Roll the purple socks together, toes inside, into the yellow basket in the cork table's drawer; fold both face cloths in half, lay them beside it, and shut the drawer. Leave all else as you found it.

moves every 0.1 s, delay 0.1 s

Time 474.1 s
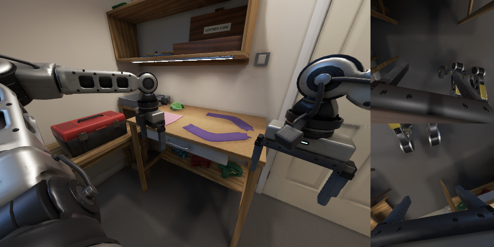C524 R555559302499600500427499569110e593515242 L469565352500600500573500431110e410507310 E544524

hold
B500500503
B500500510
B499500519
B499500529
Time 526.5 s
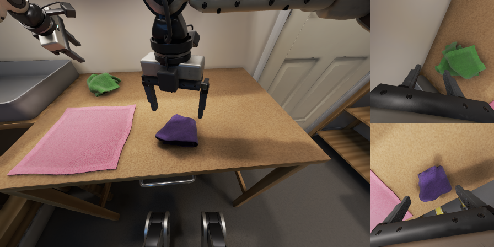C547 R495555311500600500598500478110e566499301 L397542382493575566526566429055e387520278 E500547

R500500500500500500500
hold
R501505501 L503502500499496498503
R503519503 L510509499495485493500e509494510
R504532505 L517515498491475489503
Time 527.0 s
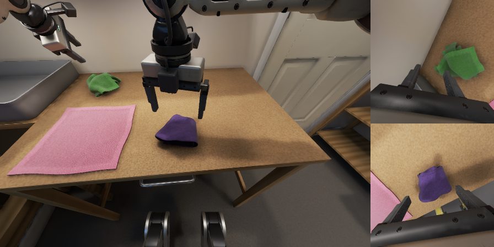C547 R495556311500600500598500478110e566499301 L398543382491576565531564430058e387520278 E500547

R503538504 L521516498490470488500
R501538502 L521517497489468488500
R501536500 L522518496489468487500
R501529500500500500470 L522517496490469487504
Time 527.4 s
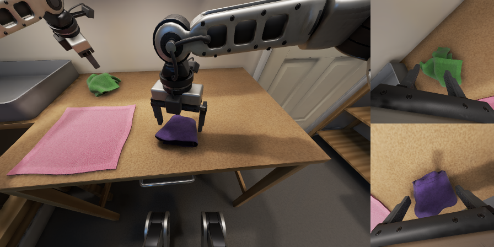C547 R496572313501600500598499478110e567506304 L406550381481587546570545444060e396517287 E500547

R500516500 L523517496490469487500
R499505500500500500490 L523518496490469487500
R500500500500500500490 L524519496490469487500
R500499500500500500490 L523521496490471488503
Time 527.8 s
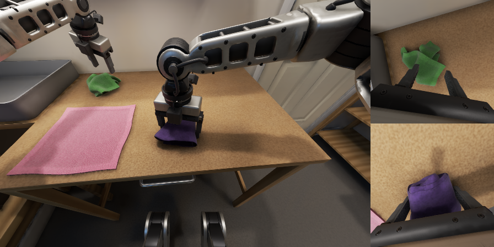C547 R496578313501600500598499478100e566510305 L416558380483595524595523478064e408518296 E500547

R500499500500500500490 L518524497492477491500e526506513
R500499500500500500490 L512527498495485494500
R500500500500500500490 L505530500498493497500
R500501500500500500490 L502531500
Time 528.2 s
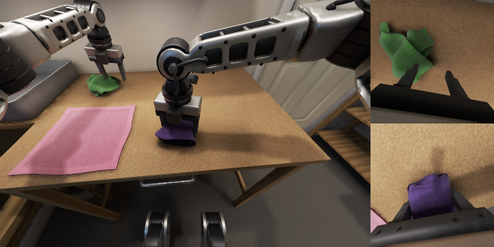C547 R496578312501600500598499478079e566510305 L423569379490599510599510506067e419522302 E500547

R500500500500500500490 L500526500500500500500
R500500500500500500490 L499519500
R500500500500500500490
R500500500500500500490 L498505500500500500473
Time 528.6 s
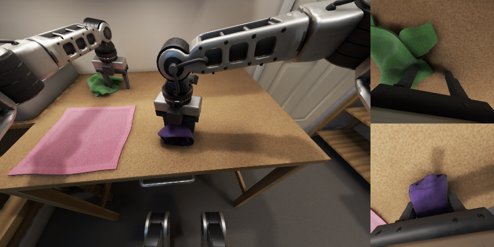C547 R496578313501600500598499478060e566510305 L423578379489599510599510506067e418527302 E500547

R500500501500500500490 L495505499
R500500501500500500490 L492505499500500499460
R500500500500500500490 L492503500
R500500500500500500490 L493502500499501499492
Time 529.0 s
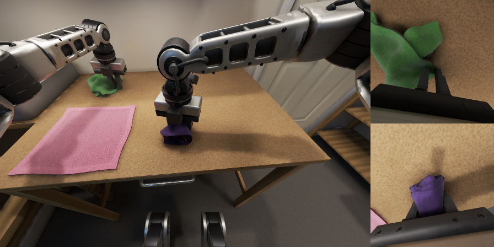C547 R496578313501600500598499478040e566510305 L421578379489599510599510507016e417527302 E500547

R500500500500500500490 L492502500499500499492
R500501501500500500490 L495502500500500500495
R499501500500500500490
hold
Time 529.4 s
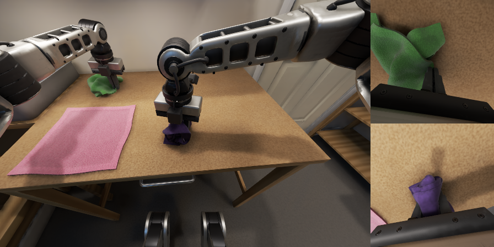C547 R496578313501600500598499478025e566510305 L419578379490599510599510506003e416528302 E500547

R499500500
R500500501500500500495
hold
hold
R499501500
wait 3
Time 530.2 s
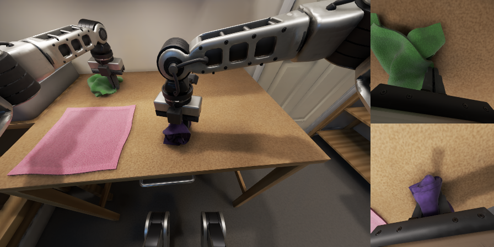C547 R496578313501600500598499478024e566510305 L419578379490599510599510506003e416528301 E500547

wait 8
R500481500 L503488499506500499500
R500462500 L510472497512500499500
R503453500 L516460495517501498500e465483480
R507454501 L520457495518501498500
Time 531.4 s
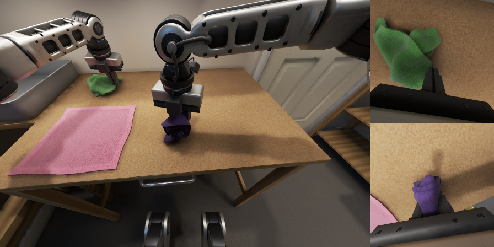C547 R497565313500600500598500478023e568504303 L423568378491596525599508508003e406524296 E500547

R518463504499499500500 L520456494518501497500
R533476508500496500500 L521455494518501497500
R546488510500495500500 L524458492515501498500
R551494511500495500500 L527462489511501499500
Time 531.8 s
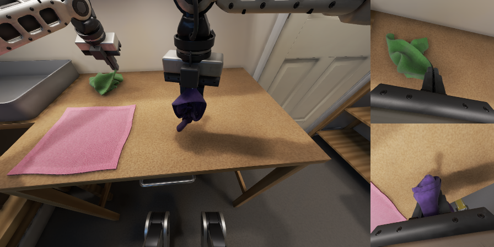C547 R507554315500600500598500482023e575500300 L431552375494588547600503508003e399520290 E500547

R553496512500494500500 L529467486507500499500
R553496512500494499500 L532470483e507483501
R553496511500494499500 L534470482502500500500
R554496511500495499500e534507478 L534471481502500500500
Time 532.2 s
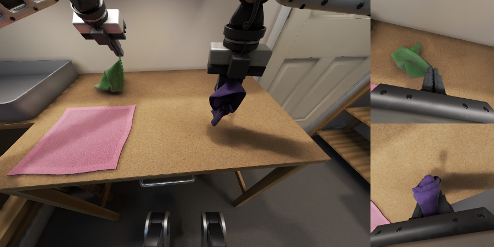C547 R529552320500600500599500490023e593504293 L444538369494583555600501508003e399514288 E500547

R554496512499495500500e532508477 L533472481502499500500
R553495512500494500500e528509478 L533472481502499500500
R553496512500494500500e525510478 L532472479
R553496512500494499500 L530473476501500499500
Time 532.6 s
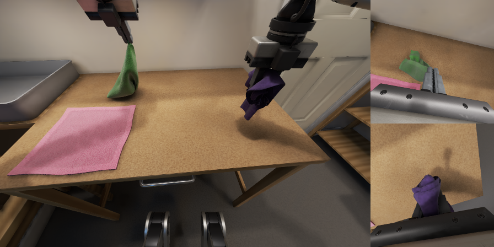C547 R552550325500600500600500498023e607508284 L458526361493582558600501509003e405506290 E500547

R553495512500495499500 L527474473499500499500
R553495512500494499500 L525475470497499499500
R553496511500494500500 L524475465495499499500
R553496511500494500500 L524473460495500499500e515472491
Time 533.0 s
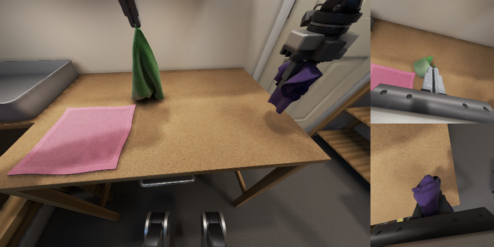C547 R575548331500600500600500506023e616512276 L470514349494583556600500510003e412499291 E500547

R539496509 L521473459494500499500e513463482
R518498504500498499500 L517475461493499499500e511461476
L511477464491499498500e510466475
L507477464488500498500e510471476
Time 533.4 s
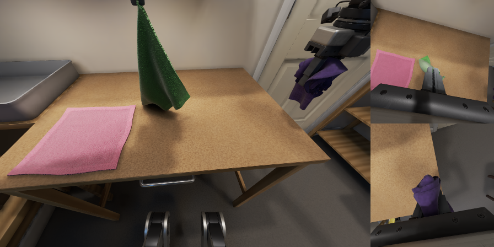C547 R588547334500600499599500511023e619514272 L478503332495588548599500511003e418485285 E500547

L504482473489500499500e508481483
L502492487
L500499498
hold
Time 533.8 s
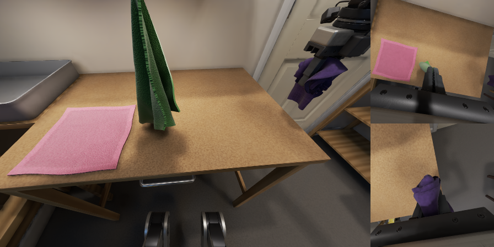C547 R588547334501600500599499511023e618513272 L480497323496593537599500511003e421476278 E500547

L500500501500500499500
hold
hold
hold
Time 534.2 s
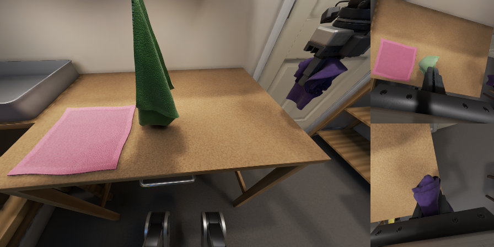C547 R588547334501600500599499511023e618513272 L480497323497593537599499511003e421477278 E500547

hold
hold
hold
hold
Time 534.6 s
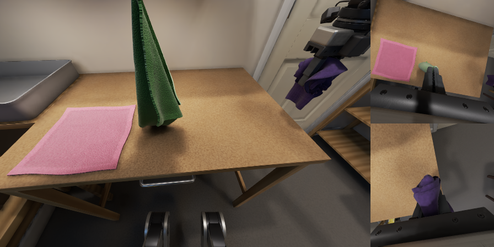C547 R588547334501600500599499511023e618513272 L480497323497593537599499511003e421477278 E500547

hold
hold
hold
hold
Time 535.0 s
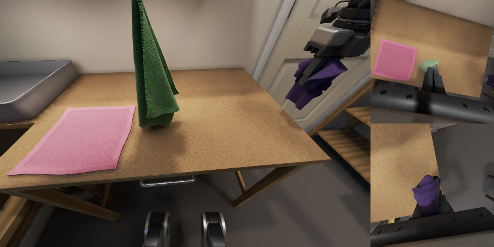C547 R588547334501600500599499511023e618513272 L480497323497593537599499511003e421477278 E500547

hold
hold
hold
hold
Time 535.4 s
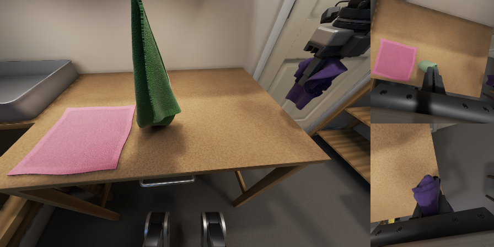C547 R588547334501600500599499511023e618513272 L480497323497593537599499511003e421477278 E500547

hold
hold
hold
hold
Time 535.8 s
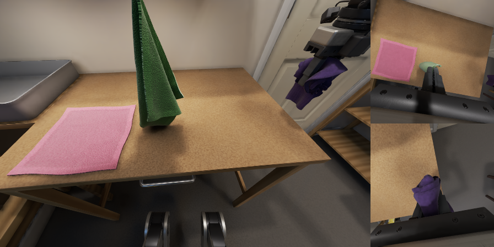C547 R588547334501600500599499511023e618513272 L480497323497593537599499511003e421477278 E500547

hold
hold
hold
hold
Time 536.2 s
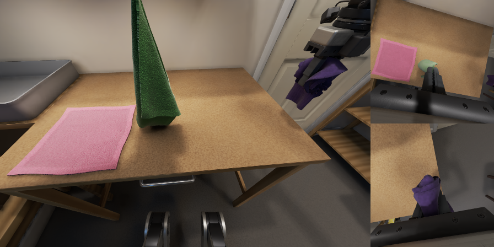C547 R588547334501600500599499511023e618513272 L480497323497593537599499511003e421477278 E500547

hold
hold
hold
hold
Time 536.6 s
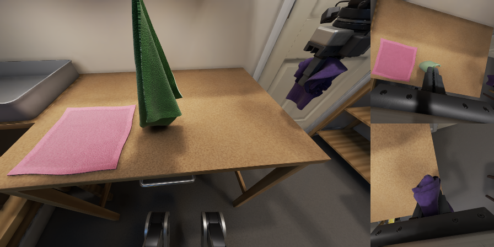C547 R588547334501600500599499511023e618513272 L480497323496593537599499511003e421477278 E500547

hold
hold
hold
hold
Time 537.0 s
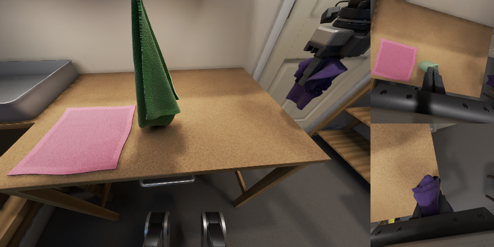C547 R588547334501600500599499511023e618513272 L480497323496593537599499511003e421477278 E500547

hold
hold
hold
hold
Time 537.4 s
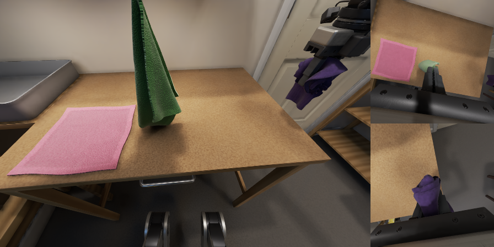C547 R588547334501600500599499511023e618513272 L480497323497593537599499511003e421477278 E500547

hold
hold
hold
hold
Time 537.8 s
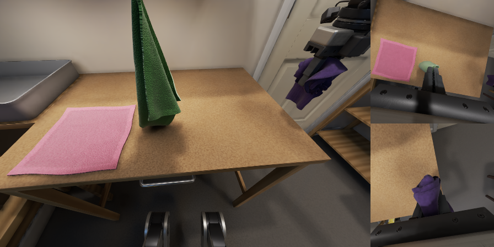C547 R588547334501600500599499511023e618513272 L480497323497593537599499511003e421477278 E500547

hold
hold
hold
hold
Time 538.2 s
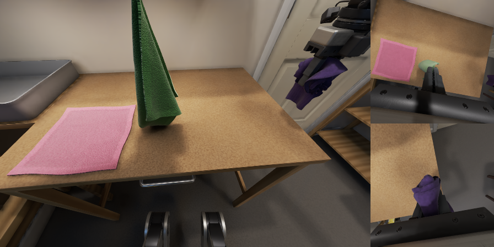C547 R588547334501600500599499511023e618513272 L480497323497593537599499511003e421477278 E500547

hold
hold
hold
hold
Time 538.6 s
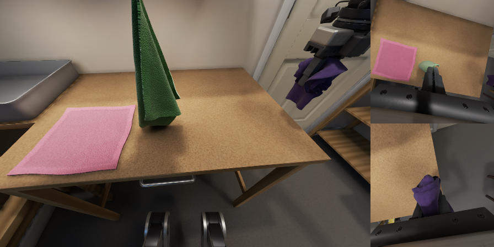C547 R588547334501600500599499511023e618513272 L480497323497593537599499511003e421477278 E500547

hold
hold
hold
hold
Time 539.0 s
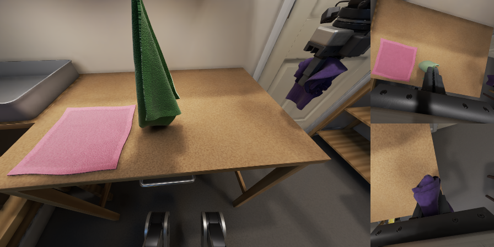C547 R588547334501600500599499511023e618513272 L480497323497593537599499511003e421477278 E500547

hold
hold
hold
hold
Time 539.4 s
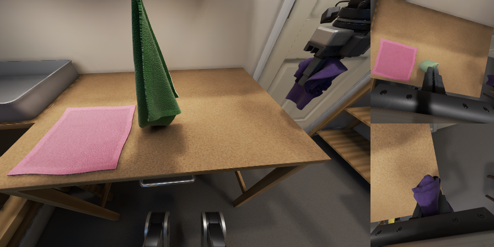C547 R588547334501600500599499511023e618513272 L480497323497593537599499511003e421477278 E500547

hold
hold
hold
hold
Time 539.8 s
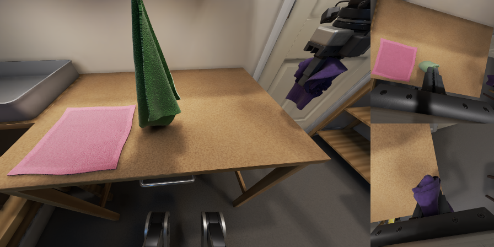C547 R588547334501600500599499511023e618513272 L480497323497593537599499511003e421477278 E500547

hold
hold
hold
hold
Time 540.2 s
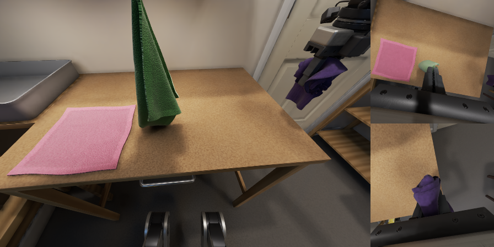C547 R588547334501600500599499511023e618513272 L480497323497593537599499511003e421477278 E500547

hold
hold
hold
hold
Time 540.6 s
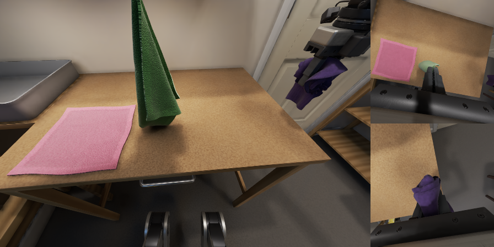C547 R588547334501600500599499511023e618513272 L480497323497593537599499511003e421477278 E500547

hold
L508520499495500499500
L516541498490500499500
L521551498487500499500e508515519
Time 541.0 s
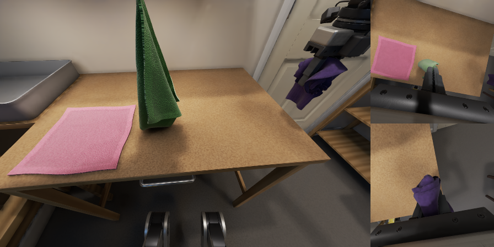C547 R588547334501600500599499511023e619514273 L482503323497594533599499511003e421478279 E500547

L521549496487500499500e510515519
L521548496488500498500e510517519
L523548497489501497500e510519519
L526546497492501495500e509519517
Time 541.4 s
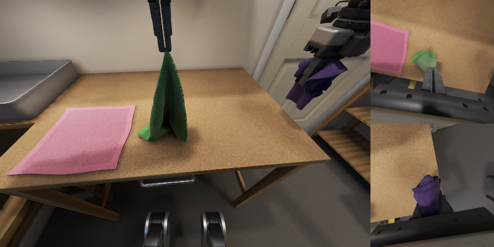C547 R588547334501600500599499511023e618513272 L491524322499599515599499511003e425484288 E500547

L529544496496501493500
L530543496499500492500
L530542497499500492500
L530541496499500492500
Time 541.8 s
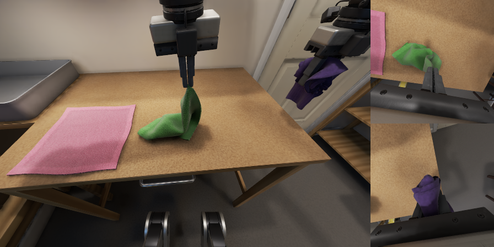C547 R588547334501600500599499511023e618513272 L503543320508599510599491510003e429492295 E500547

L530538496499500492500e512517512
L531534496499501492500e515515510
L533530496499501492500
L533527496499500492500
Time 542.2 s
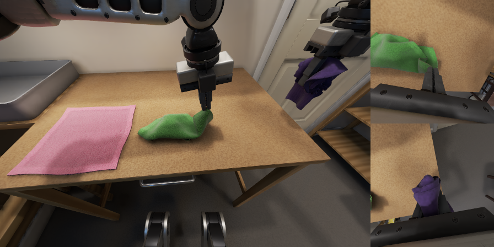C547 R588547334501600500599499511023e618513272 L517559319519598508598480510003e434500300 E500547

L533524496499500492500
L533523496499501492500
L533523496499501492500
L533522496499500492500
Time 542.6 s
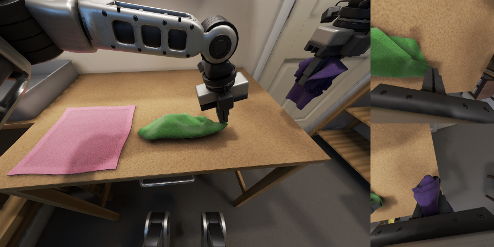C547 R588547334501600500599499511023e618513272 L533571317531595506594468509003e444510304 E500547

L530521496498500493532e519516504
L519513498499500496500
hold
L499504499
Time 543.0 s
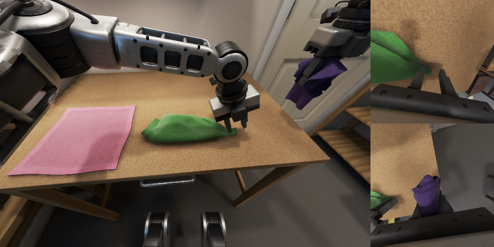C547 R588547334501600500599499511023e618514273 L541576316538593505592462510034e450514306 E500547

hold
L499504499
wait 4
L498491499499500501500
L496477499499500504500
L489467501500500509500
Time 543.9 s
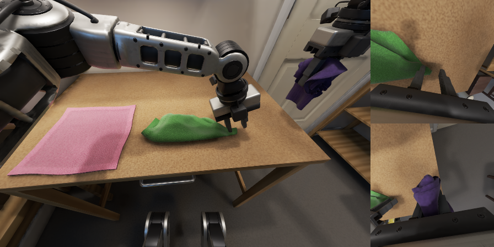C547 R588547334501600500599499511023e619514272 L541574316537593504592463510035e450513305 E500547

L482465502500500514500
L474465504500500517500e507472489
L471467504500500518500
L480479502500500512500
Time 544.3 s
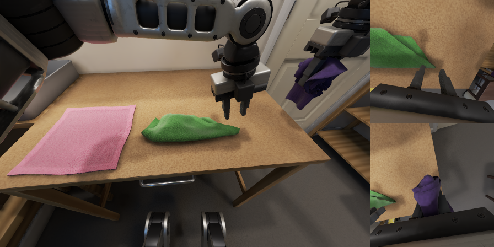C547 R588547334501600500599499511023e618513272 L534560317520598504597480510035e452504302 E500547

L492493500500500505500
hold
hold
hold
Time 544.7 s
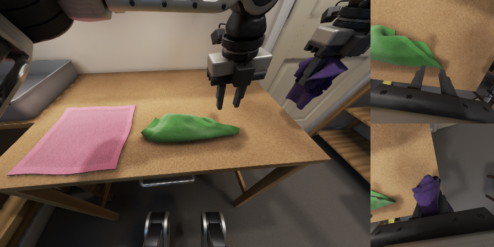C547 R588547334501600500599499511023e618513272 L529555317509600504599491510035e453499300 E500547

hold
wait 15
L518510496498504506520
L533520493497508511526
L534530492498508510500
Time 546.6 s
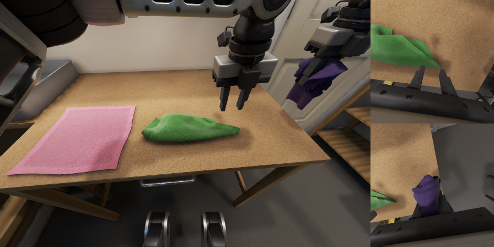C547 R588547334501600500599499511023e619513272 L534557316504600502600496507052e458500300 E500547

L522534495499504505500
L511536498e517517500
L505534499500501501500e508514501
L502528500e503512502
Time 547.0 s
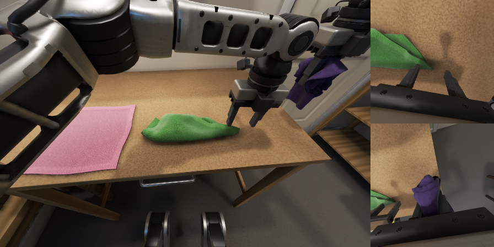C547 R588547334501600500599499511023e618513272 L542572315496600500600504501061e474509298 E500547

L501521500
L500511500
L499505499500500499476
L496504500
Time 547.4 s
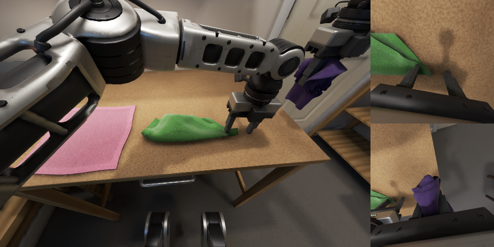C547 R588547334501600500599499511023e619514273 L542579315496600500600504501060e475513299 E500547

L495503500500500499467
L494504499
L496504499500500498492
L496504499499500499492
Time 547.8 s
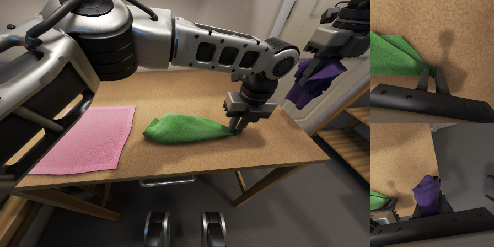C547 R588547334501600500599499511023e619514273 L539578315496600501600504501009e472512300 E500547

L498504499
L498504499
hold
hold
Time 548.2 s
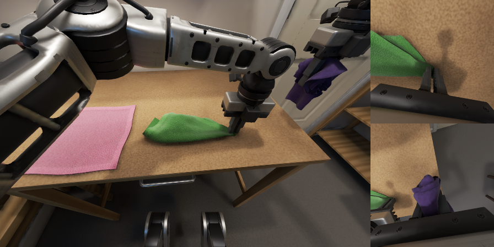C547 R588547334501600500599499511023e619514272 L538578315496600500600504501008e471512301 E500547

hold
hold
hold
hold
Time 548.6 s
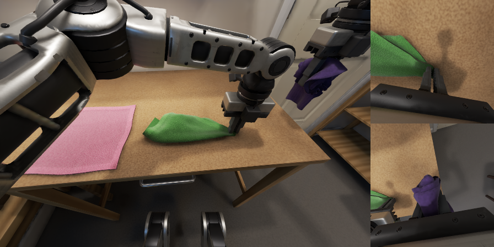C547 R588547334501600500599499511023e619514272 L538578315496600500600504501008e471512301 E500547

hold
hold
hold
hold
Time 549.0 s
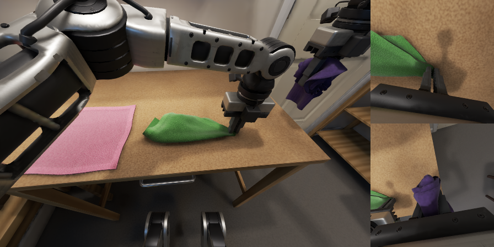C547 R588547334501600500599499511023e619514272 L538578315496600500600504501008e471512301 E500547

hold
L499501500500499500500
L498483504503500497500
L497462508507500494500e483476498
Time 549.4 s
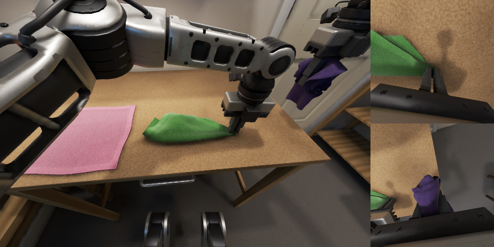C547 R588547334501600500599499511023e618514272 L538578315497600501600503501007e470512301 E500547

L497448510509500492500e480468495
L498446509509500492500e481469493
L499447510509500492500e483473492
L499448511509500493500e485476491
